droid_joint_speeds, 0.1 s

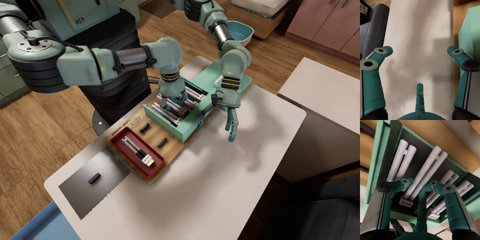R joints 93 10 -104 84 -111 89 135, 519 6 76, 0 4 -100, -3 100 4, 16, tips 0 -23 145, 6 11 140, -5 11 140. L joints 81 16 -96 46 -71 50 -152, 725 23 76, 32 -63 -71, -89 -46 0, 124, tips 0 70 147, 60 -35 147, -60 -35 147. Torso joints 275. Base. Camera 805 -278 610, -34 39 -86, 76 65 -1

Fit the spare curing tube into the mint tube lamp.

[0.01, -0.02, 0.00, -0.06, 0.02, 0.01, -0.05, 0.79, 0.000, 0.000, 0.000, 0.000, 0.000, 0.000, 0.000, 0.000, 0.000, 0.00, 0.00, 0.00, 0.00, 0.00, 0.00, 0.00, 0.13, 0.000, 0.000, 0.000, 0.000, 0.000, 0.000, 0.000, 0.000, 0.000, 0.000, 0.000, 0.000, 0.00]
